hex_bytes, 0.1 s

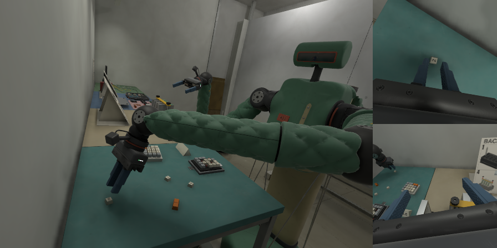R -19 96 1053, -73 35 -59, -66 -12 74, 110. L -158 337 428, -32 90 -29, -67 0 74, 26. Base. Camera 391, 4 28 96, 99 -15 0

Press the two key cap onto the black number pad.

800800800800800800000800800800800800800C3E800800800
